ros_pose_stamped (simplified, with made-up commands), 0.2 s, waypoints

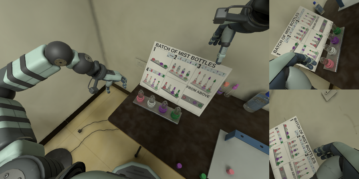R 485 -149 440, 0 0 -100, 100 0 0, 81, tips 13 -10 103, 18 89 104, 3 90 105, -11 90 102. L 446 178 212, 0 0 -100, -64 77 0, 65, tips 13 0 104, 20 -78 105, 5 -78 105, -8 -34 55. Base. Head 13 52. Camera 127 18 650, 60 14 -79, 22 -97 0
right_pose: {position: {x: 0.4846, y: -0.1489, z: 0.4397}, orientation: {x: 0.707, y: 0.707, z: -0.001, w: 0.000}}
right_gripper: {position: 0.0806}
right_thumb: {thumb_x: 0.0125, thumb_y: -0.0103, thumb_z: 0.1033}
right_index: {index_x: 0.0177, index_y: 0.0890, index_z: 0.1043}
right_middle: {middle_x: 0.0033, middle_y: 0.0896, middle_z: 0.1053}
right_ring: {ring_x: -0.0105, ring_y: 0.0899, ring_z: 0.1022}
left_pose: {position: {x: 0.4456, y: 0.1777, z: 0.2121}, orientation: {x: -0.341, y: 0.940, z: 0.001, w: 0.002}}
left_gripper: {position: 0.0652}
left_thumb: {thumb_x: 0.0126, thumb_y: -0.0002, thumb_z: 0.1043}
left_index: {index_x: 0.0197, index_y: -0.0781, index_z: 0.1054}
left_middle: {middle_x: 0.0050, middle_y: -0.0779, middle_z: 0.1052}
left_ring: {ring_x: -0.0083, ring_y: -0.0341, ring_z: 0.0553}
base: {forward: 0.0000, left: 0.0000, turn_left: 0.000}
head: {pan: 0.226, tilt: 0.907}

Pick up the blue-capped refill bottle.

right_pose: {position: {x: 0.4938, y: -0.1877, z: 0.4070}, orientation: {x: 0.763, y: 0.642, z: 0.075, w: 0.021}}
left_pose: {position: {x: 0.4457, y: 0.1778, z: 0.2121}, orientation: {x: -0.341, y: 0.940, z: 0.002, w: 0.002}}
left_gripper: {position: 0.0648}
left_thumb: {thumb_x: 0.0127, thumb_y: -0.0003, thumb_z: 0.1043}
left_index: {index_x: 0.0196, index_y: -0.0777, index_z: 0.1053}
left_middle: {middle_x: 0.0050, middle_y: -0.0777, middle_z: 0.1052}
left_ring: {ring_x: -0.0083, ring_y: -0.0341, ring_z: 0.0554}
base: {forward: 0.0001, left: 0.0001, turn_left: -0.001}
head: {pan: 0.227, tilt: 0.904}
